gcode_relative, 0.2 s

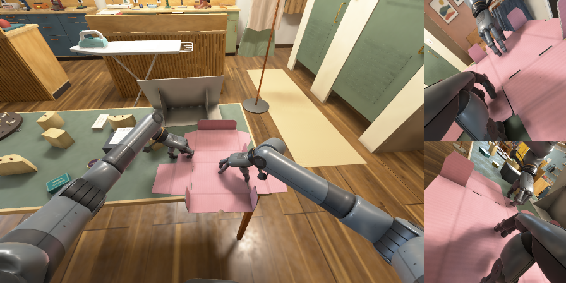R 531 -68 17, 0 3 -100, 36 93 3, 96, tips 17 -11 122, 29 106 123, 6 107 125, -13 40 66. L 626 169 4, 2 -13 -99, -8 99 -13, 28, tips 17 -15 108, 27 -75 109, 6 -44 75, -13 -40 67. Base. Head 3 46. Camera 125 5 627, 70 3 -71, 5 -100 0

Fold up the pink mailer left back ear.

T1 G91 G1 X0.2 Y-0.7 Z0.0 A0.2 B-0.1 C-0.3 S96.0
T1 M100 (thumb) 0.0 1.1 0.0
T2 G91 G1 X0.3 Y-0.6 Z-0.1 A0.0 B0.0 C0.0 S23.9
T2 M100 (thumb) 0.7 -1.4 -0.1
